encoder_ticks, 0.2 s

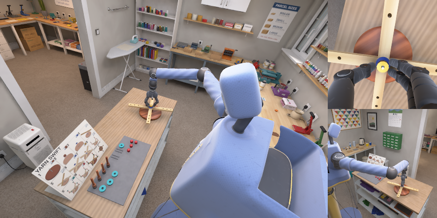R joints 86 52 -97 84 -80 -2 83, 820 -463 112, 0 -1 -100, 78 63 -1, 32, tips 0 -28 177, 15 26 178, -15 26 178. Torso joints 841. Base. Camera 89 475 1093, 40 -65 -65, -78 -61 13
3025,2637,943,3005,1141,2025,2996,32,0,-28,177,15,26,178,-15,26,178,841,0,0,2048

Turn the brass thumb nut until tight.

3038,2631,914,2998,1156,2040,2722,32,0,-28,177,15,26,178,-15,25,178,846,0,0,2048
